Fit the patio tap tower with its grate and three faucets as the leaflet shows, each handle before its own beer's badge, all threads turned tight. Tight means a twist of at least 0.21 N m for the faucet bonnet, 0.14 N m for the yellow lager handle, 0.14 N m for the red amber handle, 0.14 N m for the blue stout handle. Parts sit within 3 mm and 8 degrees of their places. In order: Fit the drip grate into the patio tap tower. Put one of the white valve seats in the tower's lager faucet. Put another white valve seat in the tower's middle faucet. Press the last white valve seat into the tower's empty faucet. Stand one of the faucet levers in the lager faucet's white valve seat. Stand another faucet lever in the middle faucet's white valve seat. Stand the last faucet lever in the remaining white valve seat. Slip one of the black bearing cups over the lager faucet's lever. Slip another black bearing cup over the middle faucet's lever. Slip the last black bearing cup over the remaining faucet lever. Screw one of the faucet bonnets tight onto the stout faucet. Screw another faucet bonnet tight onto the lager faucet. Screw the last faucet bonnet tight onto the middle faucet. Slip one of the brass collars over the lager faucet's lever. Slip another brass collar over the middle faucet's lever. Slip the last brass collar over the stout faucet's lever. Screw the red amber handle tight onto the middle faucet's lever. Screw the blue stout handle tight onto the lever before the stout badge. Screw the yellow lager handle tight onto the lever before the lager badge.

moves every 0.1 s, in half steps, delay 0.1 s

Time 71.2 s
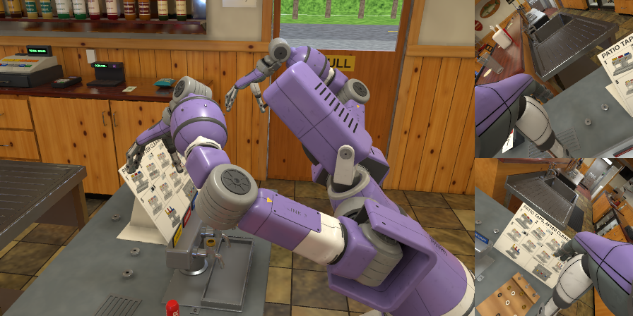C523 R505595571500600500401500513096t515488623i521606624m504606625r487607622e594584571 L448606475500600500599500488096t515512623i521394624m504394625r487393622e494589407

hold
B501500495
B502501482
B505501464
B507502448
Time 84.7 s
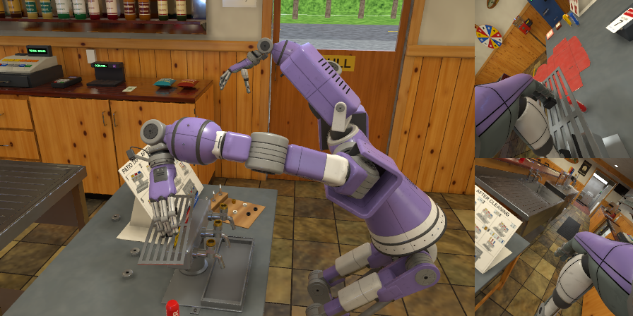C523 R496601671488599494401488501096t515488623i521606624m504606625r487607622e593583660 L456635459520598496493505600096t507514620i522398624m504397625r487382615e517592466

hold
hold
hold
hold
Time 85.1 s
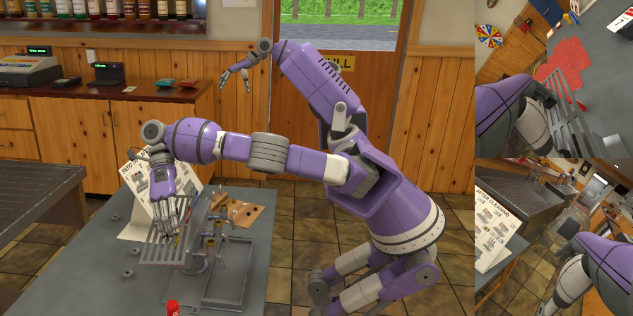C523 R495601671488599494401488501096t515488623i521606624m504606625r487607622e592583660 L456635459520598496492505600096t507514620i522398624m504397625r487382615e517592466

hold
hold
L511482504500514500500
L524468511500532500500
L543470517500554500500
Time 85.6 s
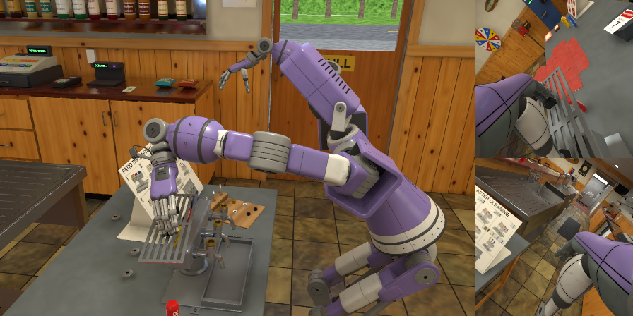C523 R495601671488599494401488501096t515488623i521606624m504606625r487607622e592583660 L457633459520598495499506600096t507514620i522398624m504397625r487382615e518591465

L556486522501572498500
L564496524501582498500e574508402
L565500527501584498500e565538406
L563502526501584498500e558566411
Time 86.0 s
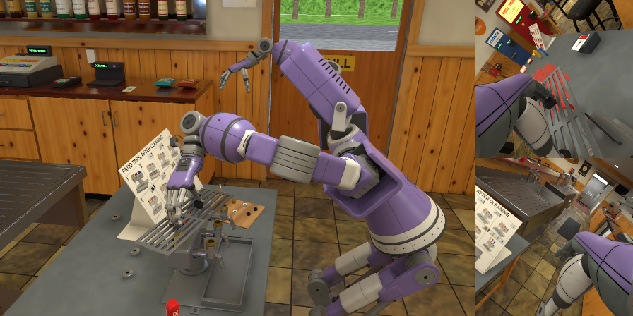C523 R495601671488599494401488501096t515488623i521606624m504606625r487607622e592583660 L468631463515598485547506588096t507514620i522398624m504397625r487382615e531588449

L565502527501584498500e558576420
L564502524500582500500e561574431
L564502524500584500500e565572440
L565504522501582498500e573564446
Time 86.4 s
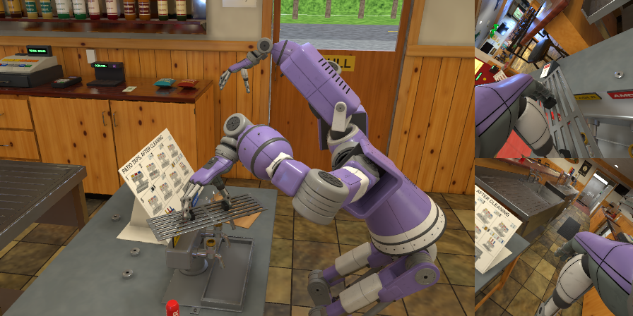C523 R495601671488599494401488501096t515488623i521606624m504606625r487607622e592583660 L481631468503598479589507545096t507514620i522398624m504397625r487382615e543602432

L565506519501582498500e580558455
L564508521501584498500
L564510521501584498500
L565512522501586498500
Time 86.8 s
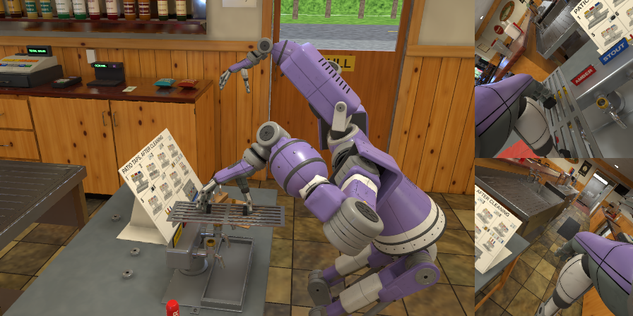C523 R495601671488599494401488501096t515488623i521606624m504606625r487607622e592583660 L493633473490597480599507488096t507514620i522398624m504397625r487382615e559614422

L564512521500584500500
L562516520503584499500
L562520520503584499500
L560528519503584499500
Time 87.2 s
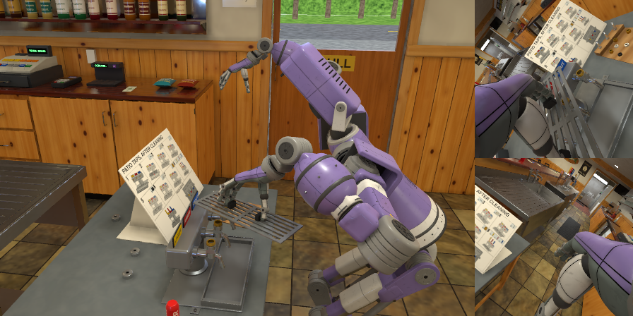C523 R495601671488599494401488501096t515488623i521606624m504606625r487607622e592583660 L506636477480597488575507435096t507514620i522398624m504397625r487382615e577623419

L559538521503584499500
L555560521504584497500e535524503
L548580521504580497500e524520502
L529602518501566498500e508510502
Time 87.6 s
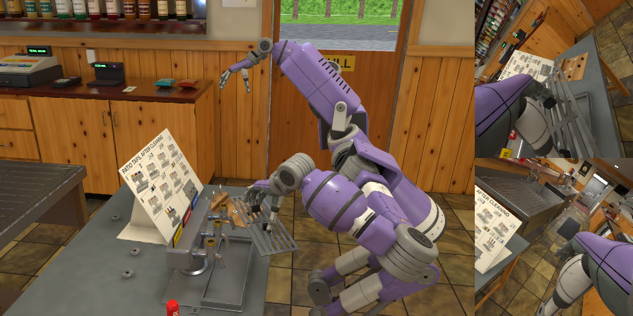C523 R495601671488599494401488501096t515488623i521606624m504606625r487607622e592583660 L518647482476597502526508404096t507514620i522398624m504397625r487382615e588628419

L507618515501552498500e488498500
L485624515501534498500e469490499
L469616510500520500500e456486497
L469590506
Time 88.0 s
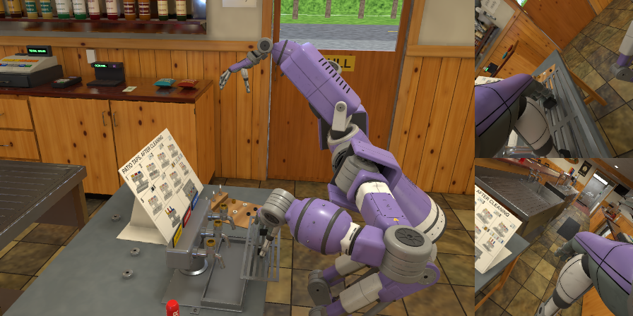C523 R495601671488599494401488501096t515488623i521606624m504606625r487607622e592583660 L518671486479597510493509401096t507514620i522398624m504397625r487382615e587629419

L473562503
L486530501500500500500
hold
L500498500
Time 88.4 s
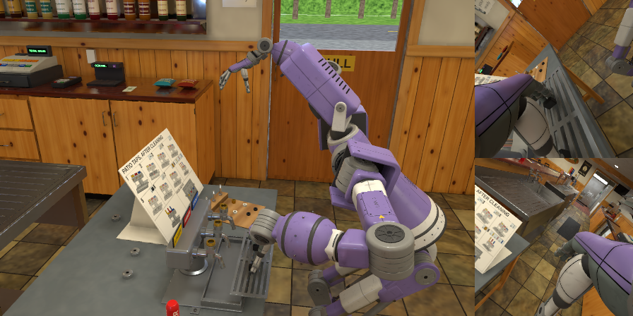C523 R495601671488599494401488501096t515488623i521606624m504606625r487607622e592583660 L514683486480597510490509401096t507514620i522398624m504397625r487382615e579627419

hold
L500496500499500502500
hold
L492500502
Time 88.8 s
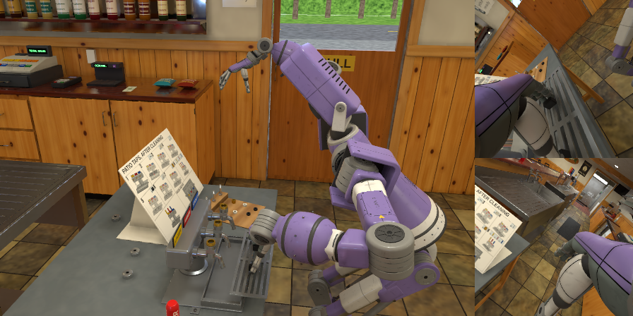C523 R495601671488599494401488501096t515488623i521606624m504606625r487607622e592583660 L514683486479597510490508401096t507514620i522398624m504397625r487382615e579627419

L477506504
L465512506500498500500
L460516506
L465518506499498502500
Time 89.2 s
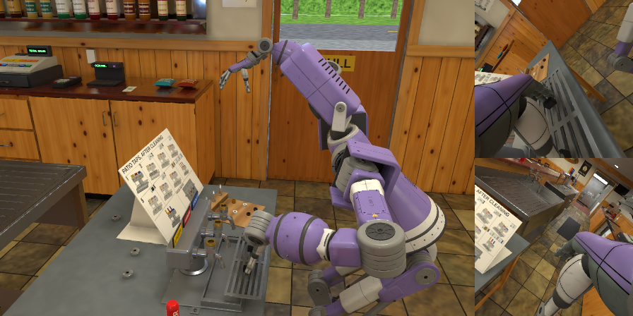C523 R495601671488599494401488501096t515488623i521606624m504606625r487607622e592583660 L509685487479597510491508401096t507514620i522398624m504397625r487382615e575626419

L477518504
L490514501
hold
hold
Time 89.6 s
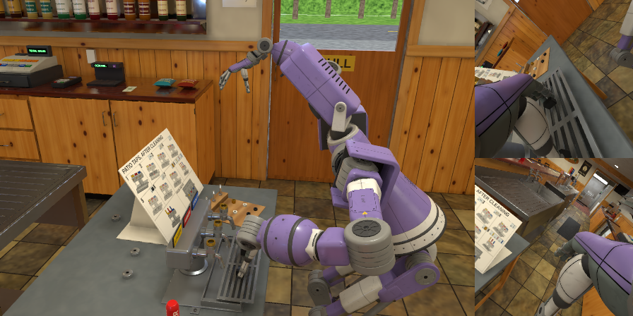C523 R495601671488599494401488501096t515488623i521606624m504606625r487607622e592583660 L504688488478597510492508401096t507514620i522398624m504397625r487382615e568625420

hold
hold
L499500502500500496500
L498504504500500488500
L497504501499500490500
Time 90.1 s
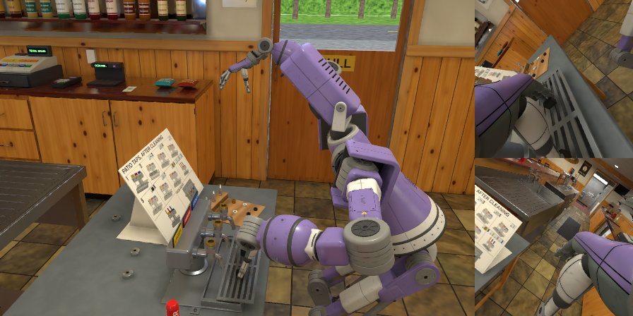C523 R495601671488599494401488501096t515488623i521606624m504606625r487607622e592583660 L504689488480598510492508401096t507514620i522398624m504397625r487383615e568625420

L499502497
hold
hold
L500500500
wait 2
Lt510512496i501488496m500487497
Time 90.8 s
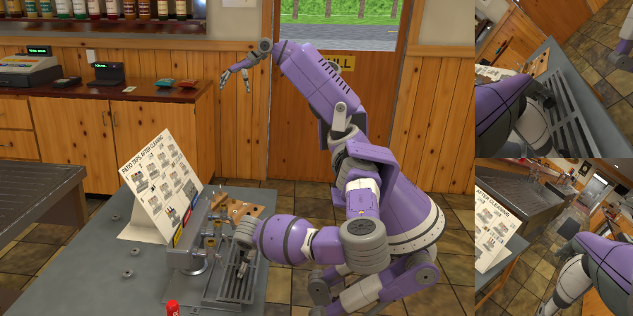C523 R495601671488599494401488501096t515488623i521606624m504606625r487607622e592583660 L504689488483598509492508401096t506514620i522398624m504397624r487382615e566624420

Lt515515495i501485494m500484496
Lt517513496i501485494m500484496
L500504500t505507497m500491498
Lt495501499i499503502m500497501
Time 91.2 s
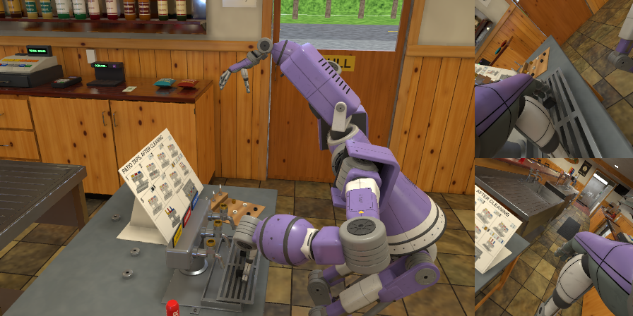C523 R495601671488599494401488501096t515488623i521606624m504606625r487607622e592583660 L504689488483598509492508401096t522528616i523383618m504381621r487382615e566624420

L500502500t491497501i499506504m500500502
Lt488494502i499505503
Lt494495502
Lt504498501m500501500
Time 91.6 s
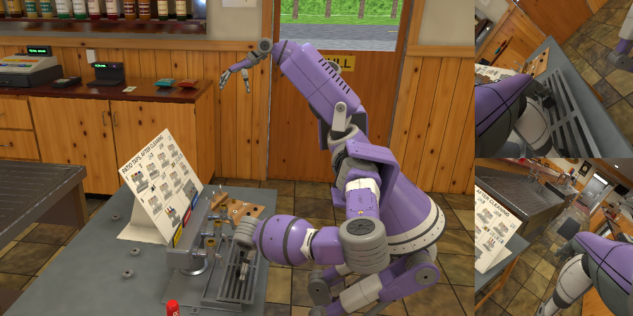C523 R495601671488599494401488501096t515488623i521606624m504606625r487607622e592583660 L504689488483598509492508401096t511525617i522387621m504380622r487382615e566624420

Lt504499501
Lt509500501
Lt511500501
L502500501501500498500t513500500
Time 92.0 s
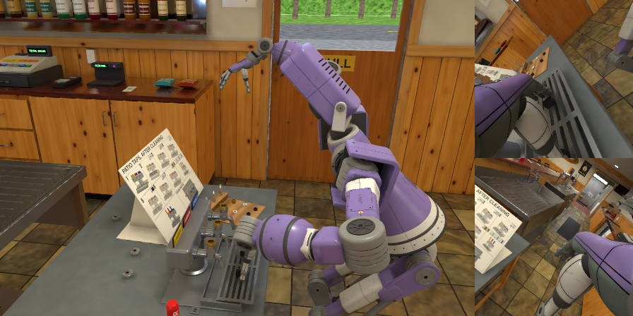C523 R495601671488599494401488501096t515488623i521606624m504606625r487607622e592583660 L504689488483598509492508401096t516524618i522388621m504380622r487382615e566624420

L507494499t512500499
L516488495t507500500
L524488493t504499500
L527492492
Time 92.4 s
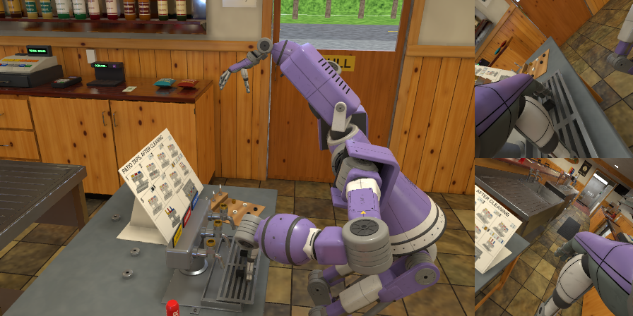C523 R495601671488599494401488501096t515488623i521606624m504606625r487607622e592583660 L506688487484598509492508401096t528524618i522388621m504380622r487382615e567624420

L519496494
L508498498i500501500
hold
hold
Lt500502500i499507503m500496499r499500502
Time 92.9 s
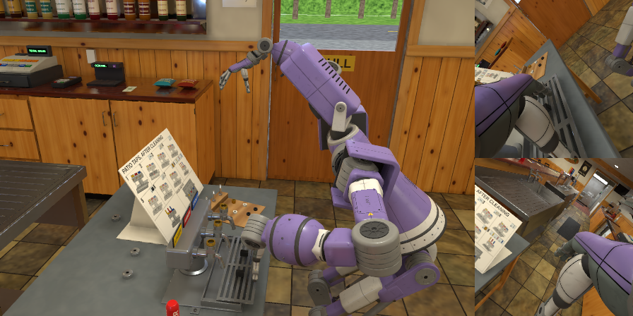C523 R495601671488599494401488501096t515488623i521606624m504606625r487607622e592583660 L510687486484598509492508401096t529524618i522389622m504380622r487382615e572625419

Lt489492505i499513504
Lt487483507i500510503r499499501
Lt488478505i500505501r499497499
Lt495483503i500504500
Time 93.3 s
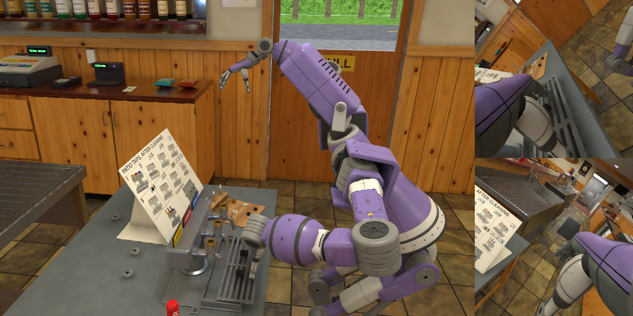C523 R495601671488599494401488501096t515488623i521606624m504606625r487607622e592583660 L510687486484598509492508401096t518513623i521400625m504377622r486382617e572625419

Lt499488500
Lt500494500
hold
hold
L503504499500498516500
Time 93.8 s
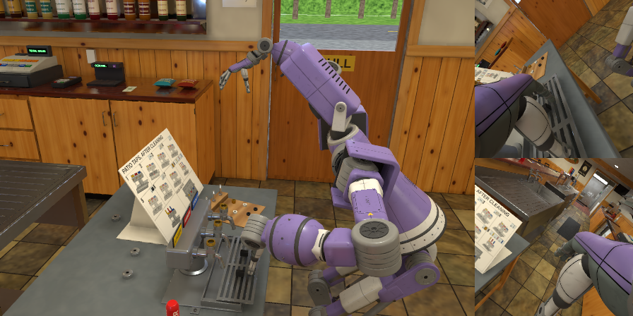C523 R495601671488599494401488501096t515488623i521606624m504606625r487607622e592583660 L510687486484598509492508401091t515496625i521404625m504377622r486379616e572625419

L504506500500498530500
L509508500500498537500e563518498
L507506499501498535500t500500499
L504508500501498535500
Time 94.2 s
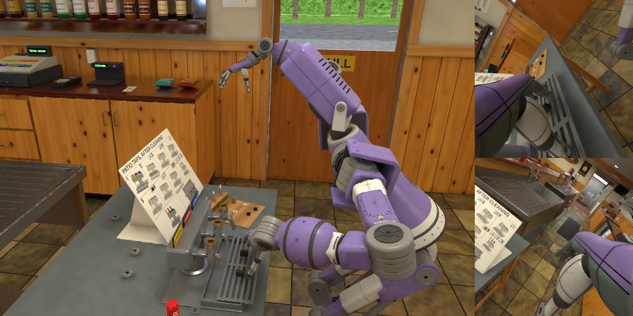C523 R496601671487599494401487501096t515488623i521606624m504606625r487607622e592583660 L510688486465593509492507401091t514496625i521404625m504377621r486379616e579627419

L504510500501498532500
L504508500499498522500t499500500
hold
L500502500502500501500t499500500
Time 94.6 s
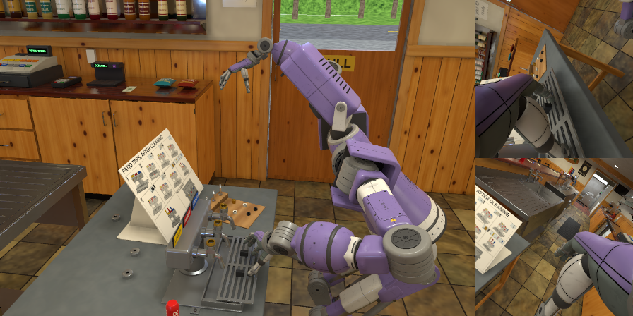C523 R496601671488599494401488501096t515488623i521606624m504606625r487607622e592583660 L510688486448585508493505400091t513496624i521404625m504377621r486379616e589629419

hold
hold
L489498499503500499500t501499500
L479496497504498500500
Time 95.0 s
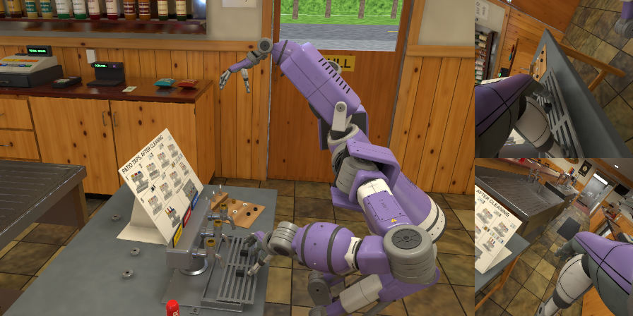C523 R495601671488599494401488501096t515488623i521606624m504606625r487607622e592583660 L510688486448585508493505400091t512496623i521404625m504377621r486379616e590629419

L470496500t502499500
L471498503t502499500
L470500504t502499500
L470502504t500499500i499501500
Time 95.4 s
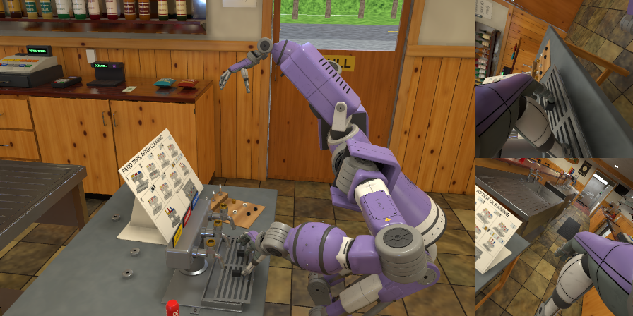C523 R495601671488599494401488501096t515488623i521606624m504606625r487607622e592583660 L505688486448585510494507400090t515495623i521404625m504377621r486379616e585628419

L473502503t499499500
L477502504t497499500i499501501
L480502503t498499500
L486500501t500499500
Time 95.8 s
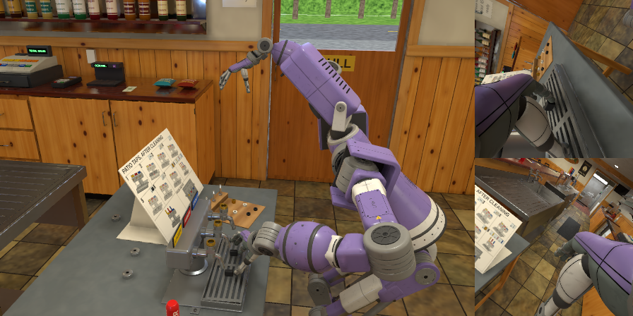C523 R495601671488599494401488501096t515488623i521606624m504606625r487607622e592583660 L499688487448585510494507400089t514495623i521404626m504377621r486379616e579627419

L490500501
Li498500499
Lt499499500i497496498
Lt497499500i495494497
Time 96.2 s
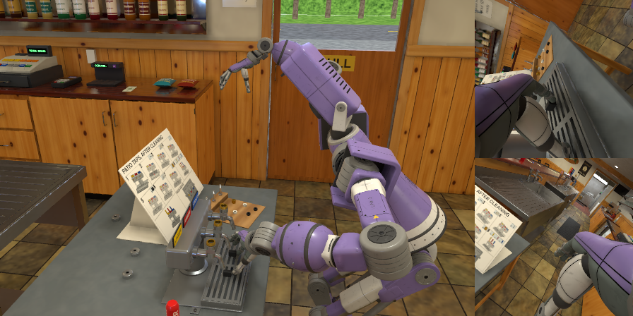C523 R496601671487599494401488501096t515488623i521606624m504606625r487607622e592583660 L498688487449585510493507401089t515494623i522405626m504377621r486379616e577627419

L498498499t498512501i497491499m500517504r502514506
L508488498t500521499i498491500
L523476496t500521497
L537464495t501510498i501497499e555516500
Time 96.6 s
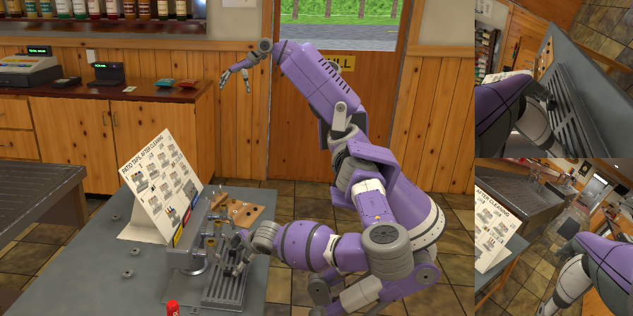C523 R495601671488599494401488501096t515488623i521606624m504606625r487607622e592583660 L499687487448585510493507400096t515509624i520394624m504392625r487392621e578627419

L547458494t500501500i501499500
L547460494t500497501
L540466494
L523480496501500498500
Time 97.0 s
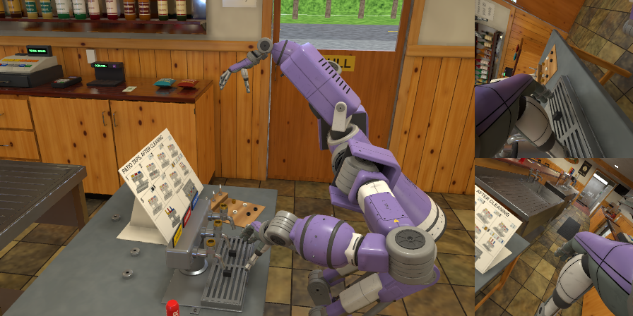C523 R495601671488599494401488501096t515488623i521606624m504606625r487607622e592583660 L508678486448585509494507400096t515513623i521394624m504393625r488393622e590630419

hold
hold
hold
R500494500 L500496500e495474497
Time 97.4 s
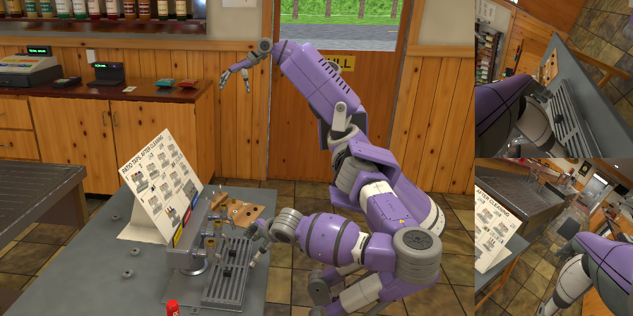C523 R495601671488599494401488501096t515488623i521606624m504606625r487607622e592583660 L510677485448585510494508400096t515512623i521394624m504393625r488393622e594630420

R503480499e497500510 L500482500e489424494
R503464499e495494513 L498466499e484390496
R501460503e494484511 L499460502e483392498
R497468501e494478503 L499466502e484412500
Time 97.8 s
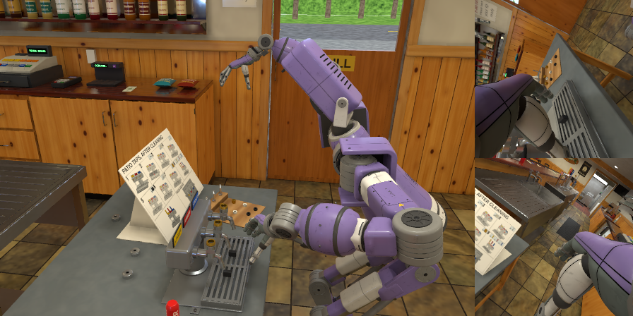C523 R496596671487599495401487501096t515488623i521606624m504606625r487607622e592582661 L510672485448585510494508400096t515512623i521394624m504393625r488393622e592618419

R497486501e495490502 Le487442499
Re496502503
hold
hold
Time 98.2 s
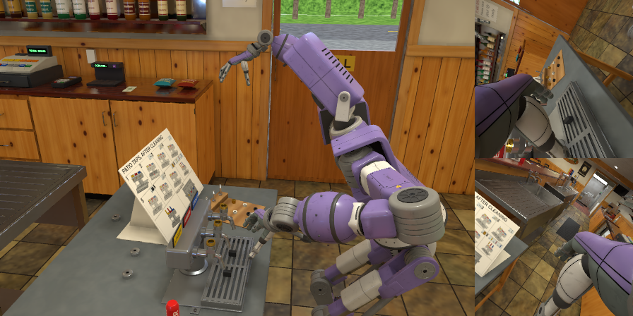C523 R495593671488599494401488501096t515488623i521606624m504606625r487607622e591580662 L510669486448585510494508400096t515512623i521394624m504393625r488393622e589605419

hold
hold
Li499500500m500511501r500505501
Li497500500m500537491r500529499
Li495501500m501555469r501560477
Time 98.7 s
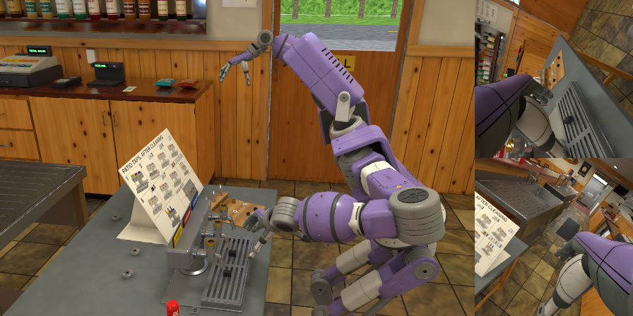C523 R495593671488599494401488501096t515488623i521606624m504606625r487607622e590580662 L510669486448585510494508400096t515512623i521394624m504396626r488394622e589605419

Lm502547455r502558451
Li497500500m502524464r503531451
Lr501506469
Lm500502493r500500490
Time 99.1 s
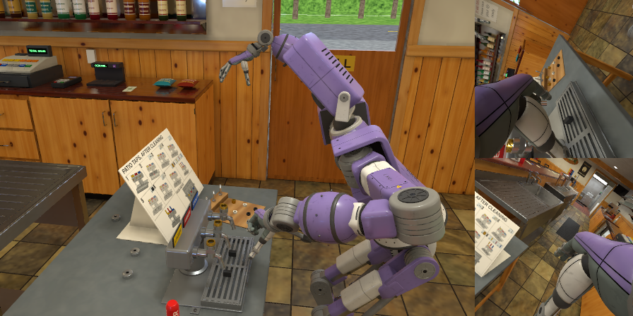C523 R495593671488599494401488501096t515488623i521606624m504606625r487607622e591580662 L510669486448585510494508400072t515512623i516395624m506456581r490460573e589605419

Lm500500495r500501495
hold
hold
hold
hold
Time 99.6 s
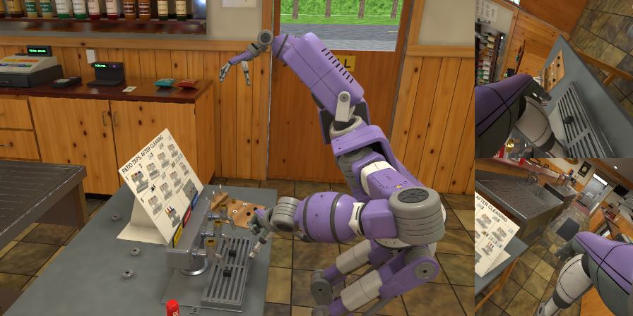C523 R495593671488599494401488501096t515488623i521606624m504606625r487607622e591580662 L510669486448585510494508400072t515512623i515395624m506456575r490460566e589605419

hold
L500500504t500497501i500501500
L496496523t500489501i500506501
L492492548t500485501i500511501
L488498576t500487498i500509500
L487506595t500490493i500506498
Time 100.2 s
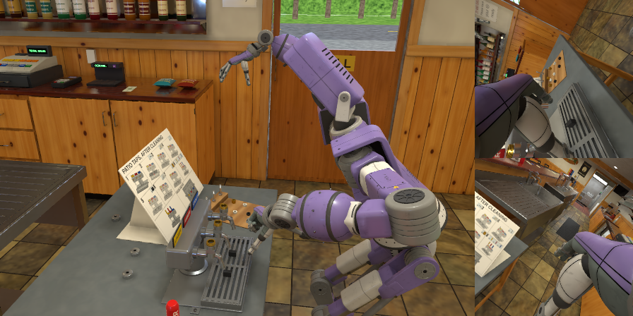C523 R496593671488599494401488501096t515488623i521606624m504606625r487607622e591580662 L509668490449585510494508400057t516502624i515404627m506456575r490460566e586606419

L486512604t500488486i500508490
L484512605501498498500t500490485i500511483
L483514602501496498500t501490489i501511484
L485516603501494498500t501488495i501509491
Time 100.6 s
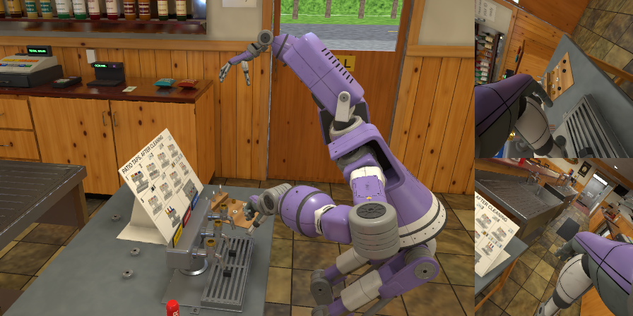C523 R495593671488599495401488501096t515488623i521606624m504606625r487607622e590580662 L506670510449586510494507400034t516486612i515418616m506456575r490460566e566616420

L485518603500490496500i501510498
L483520602500486491500t500496500i500505500
L482520600501482489500t500501500i501505500e402574588
L484522601503478486500i500503500e410568597
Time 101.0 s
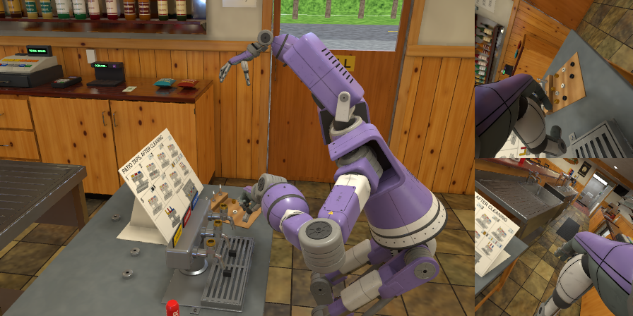C523 R495593671488599495401488501096t515488623i521606624m504606625r487607622e591580662 L503674531452587507500508400018t517475607i517430608m506456575r490460566e544634432

L484522601504470480500t500500499e420566609
L481524601507462474500t500496500e434564617
L481524597511454472500t500497499i500504499m500500499e450560616
L483526589515448469500t500499500i500501500e468556608
